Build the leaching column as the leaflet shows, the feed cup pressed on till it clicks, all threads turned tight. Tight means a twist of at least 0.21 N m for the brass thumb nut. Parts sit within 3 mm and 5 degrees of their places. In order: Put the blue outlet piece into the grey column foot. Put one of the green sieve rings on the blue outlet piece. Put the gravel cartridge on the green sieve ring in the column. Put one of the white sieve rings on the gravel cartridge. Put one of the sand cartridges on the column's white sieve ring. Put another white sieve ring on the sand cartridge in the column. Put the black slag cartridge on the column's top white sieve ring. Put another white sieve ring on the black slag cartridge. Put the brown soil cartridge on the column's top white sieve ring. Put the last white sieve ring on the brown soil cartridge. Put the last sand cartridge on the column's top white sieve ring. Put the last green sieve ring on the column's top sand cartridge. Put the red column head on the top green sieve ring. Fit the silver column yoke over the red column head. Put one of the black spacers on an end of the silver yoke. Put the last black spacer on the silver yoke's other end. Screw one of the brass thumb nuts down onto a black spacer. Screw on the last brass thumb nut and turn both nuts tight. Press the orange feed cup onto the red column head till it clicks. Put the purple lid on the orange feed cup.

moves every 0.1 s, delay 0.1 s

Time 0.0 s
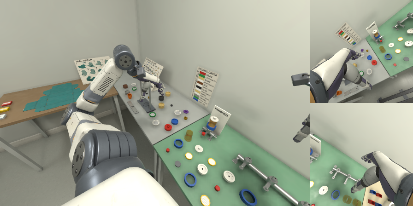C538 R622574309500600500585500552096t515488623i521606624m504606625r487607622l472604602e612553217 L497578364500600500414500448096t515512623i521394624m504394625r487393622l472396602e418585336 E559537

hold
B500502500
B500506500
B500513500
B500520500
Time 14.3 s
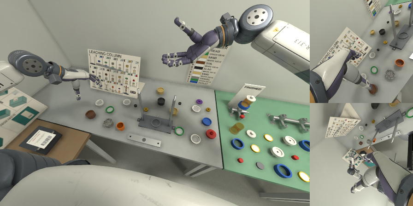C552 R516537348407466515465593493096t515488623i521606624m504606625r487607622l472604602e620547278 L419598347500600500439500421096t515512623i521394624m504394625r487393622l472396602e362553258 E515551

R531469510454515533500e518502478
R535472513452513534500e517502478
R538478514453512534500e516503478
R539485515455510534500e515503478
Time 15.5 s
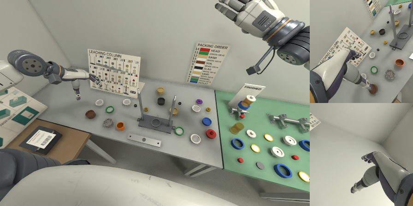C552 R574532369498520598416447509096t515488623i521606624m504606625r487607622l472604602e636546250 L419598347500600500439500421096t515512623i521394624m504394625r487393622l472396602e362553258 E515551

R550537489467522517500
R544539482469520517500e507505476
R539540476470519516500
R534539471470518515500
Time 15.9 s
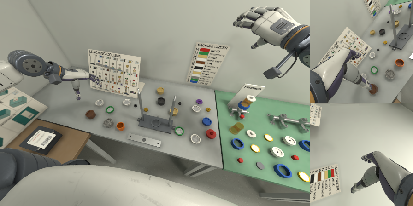C552 R591546364512556582435442550096t515488623i521606624m504606625r487607622l472604602e639547240 L419598347500600500439500421096t515512623i521394624m504394625r487393622l472396602e362553258 E515551

R528536467471516513500
R522534464473514512500
R517533463474513512500
R514529463476512511500
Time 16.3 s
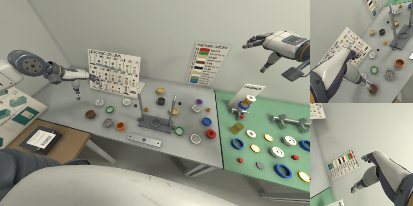C552 R601562350514584552458457580096t515488623i521606624m504606625r487607622l472604602e640547232 L419598347500600500439500421096t515512623i521394624m504394625r487393622l472396602e362553258 E515551

R511526463478511510500
R508521464480509508500
R506518466482508507500
R504515470484507506500
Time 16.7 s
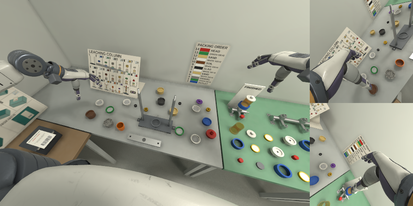C552 R605573333507597521476481595096t515488623i521606624m504606625r487607622l472604602e641548226 L419598347500600500439500421096t515512623i521394624m504394625r487393622l472396602e362553258 E515551

R503513473486506505500
R502510477488505504500
R501508481490503503500
R500506486492502503500
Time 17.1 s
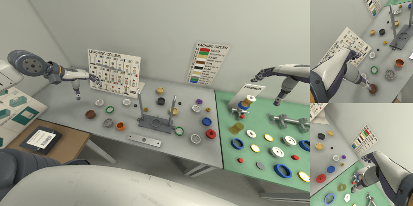C552 R606577323502600506483494598096t515488623i521606624m504606625r487607622l472604602e641548222 L419598347500600500439500421096t515512623i521394624m504394625r487393622l472396602e362553258 E515551

R500504490495502502500
hold
hold
R500500500
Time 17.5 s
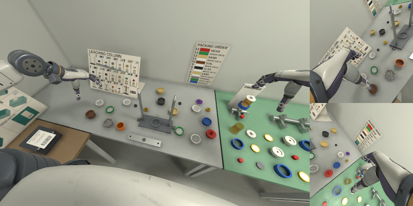C552 R606578320500600500486500599096t515488623i521606624m504606625r487607622l472604602e641548221 L419598347500600500439500421096t515512623i521394624m504394625r487393622l472396602e362553258 E515551

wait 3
Ri501500500r500495501
Rm501500500r500472499l501485506
Ri502500500m502500500r501440477l505454502
Rr502442452l507437477
Rr505467448l506453454
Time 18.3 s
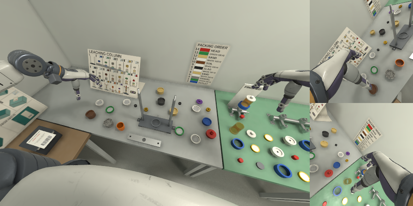C552 R606578320500600500486500599096t515488623i523605624m505606625r485558611l473571608e641548221 L419598347500600500439500421096t515512623i521394624m504394625r487393622l472396602e362553258 E515551

Rr503492468l504482458
Rr500499492
Rr500500498l501500496
R499503501500499500500t500509501i501487501m500490500r499501498l501500497
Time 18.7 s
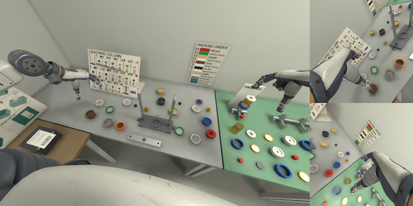C552 R606578320500600500486500599096t515488623i523606624m506606625r491539569l478539562e641548221 L419598347500600500439500421096t515512623i521394624m504394625r487393622l472396602e362553258 E515551

R497509502500498500500t500512501m500488500
R494520505499496500500t500508501i500494500m500488500l500501498
R491534508500495500500t500505500i500498500m500495500
R488547512500493500500t500509501i500495500m500496500r500500499
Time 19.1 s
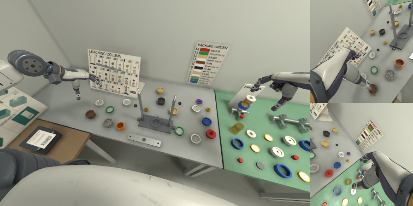C552 R604583321500600500482500598081t515498624i524594625m506594625r490541566l479539560e641550223 L419598347500600500439500421096t515512623i521394624m504394625r487393622l472396602e362553258 E515551

R486555513500493500500t500502500i500498500m500499500
R485559513500492500500t500501500e500510517
R485560513500492500500e499510518
R484559513500492500500t500499500e498512521
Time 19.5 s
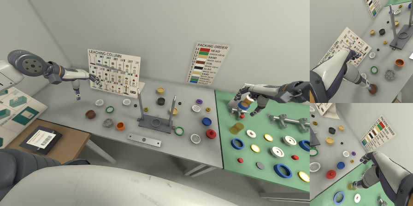C552 R599604326500600500472500596075t515502625i524592625m506592625r490540566l479539560e641554229 L419598347500600500439500421096t515512623i521394624m504394625r487393622l472396602e362553258 E515551

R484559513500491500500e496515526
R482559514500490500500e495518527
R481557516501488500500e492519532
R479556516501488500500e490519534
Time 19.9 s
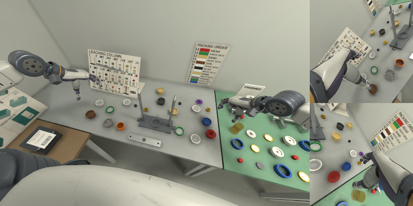C552 R592627331500600499461501592076t515501625i524592625m506592625r490540566l479539560e639560240 L419598347500600500439500421096t515512623i521394624m504394625r487393622l472396602e362553258 E515551

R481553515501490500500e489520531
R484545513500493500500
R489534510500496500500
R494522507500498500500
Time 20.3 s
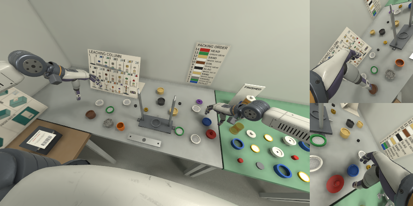C552 R585647337500600499449501586076t515501625i524592625m506592625r490540566l479539560e634568251 L419599347500600500439500421096t515512623i521394624m504394625r487393622l472396602e362553258 E515551

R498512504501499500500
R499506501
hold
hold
